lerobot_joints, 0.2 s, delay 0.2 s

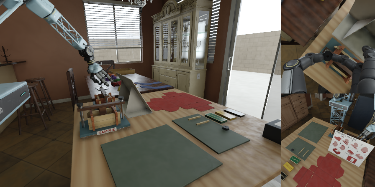R joints -72 47 -24 92 20 27 94, 553 646 193, 29 17 -94, 59 -81 3, 23, tips 0 -26 158, 30 109 168, 0 21 161, -30 112 167. Torso joints 529. Base. Camera 411 -573 439, 37 88 -29, 92 -40 -4
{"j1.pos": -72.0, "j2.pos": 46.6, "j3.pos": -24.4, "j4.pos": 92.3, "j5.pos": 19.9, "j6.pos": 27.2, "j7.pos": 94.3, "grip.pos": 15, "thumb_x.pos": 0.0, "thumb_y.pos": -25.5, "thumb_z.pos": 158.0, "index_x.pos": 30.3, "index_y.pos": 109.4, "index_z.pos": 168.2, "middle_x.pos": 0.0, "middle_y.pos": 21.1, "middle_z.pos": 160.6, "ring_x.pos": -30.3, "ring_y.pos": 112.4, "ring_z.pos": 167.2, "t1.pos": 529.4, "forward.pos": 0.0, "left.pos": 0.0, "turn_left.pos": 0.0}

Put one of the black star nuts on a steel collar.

{"j1.pos": -71.2, "j2.pos": 47.4, "j3.pos": -23.9, "j4.pos": 91.0, "j5.pos": 20.2, "j6.pos": 27.9, "j7.pos": 94.0, "grip.pos": 6, "thumb_x.pos": 0.0, "thumb_y.pos": -23.3, "thumb_z.pos": 156.8, "index_x.pos": 30.3, "index_y.pos": 109.2, "index_z.pos": 168.3, "middle_x.pos": 0.0, "middle_y.pos": 18.0, "middle_z.pos": 159.4, "ring_x.pos": -30.3, "ring_y.pos": 116.4, "ring_z.pos": 164.0, "t1.pos": 529.4, "forward.pos": 0.1, "left.pos": 0.0, "turn_left.pos": 0.0}
